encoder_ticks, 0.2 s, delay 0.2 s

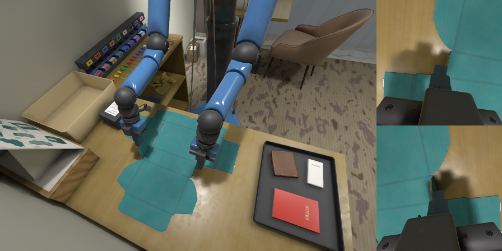R joints -4 28 66 2 -79 7, 659 -168 900, 26 6 -96, -5 -100 -7, 0. L joints -8 32 59 2 -76 6, 673 120 898, 25 -8 -96, -4 -100 7, 0. Torso joints 769. Base. Camera 927 215 1543, -53 -26 -81, -34 94 -8
2005,2366,2799,2074,1153,2129,0,1953,2413,2717,2075,1187,2117,0,769,0,0,2048

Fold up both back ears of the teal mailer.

1945,2391,2709,2078,1225,2188,0,1895,2442,2620,2082,1262,2173,0,769,0,0,2048
